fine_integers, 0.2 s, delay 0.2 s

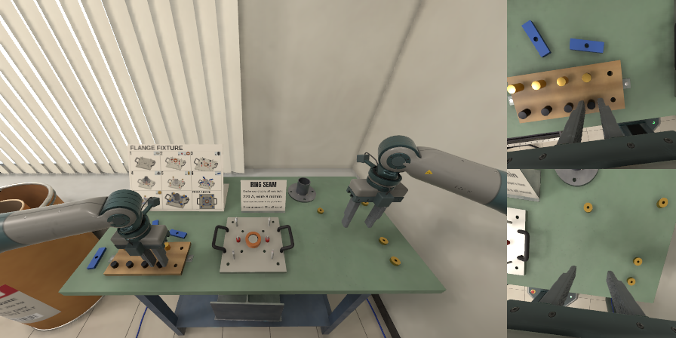R 488 -337 297, 0 0 -100, 0 -100 0, 66. L 416 311 190, 0 0 -100, 0 -100 0, 28. Base. Head 0 35. Camera 142 0 759, 81 0 -58, 0 -100 0
48792,-33712,29729,-31390,-1,-17,6566,41575,31071,18960,31411,43,38,2841,0,0,0,4,6185

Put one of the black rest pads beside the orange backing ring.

48789,-33716,29724,-31391,-1,-17,6566,41572,31075,17881,31411,43,21,2841,2,-9,-1,6,6185
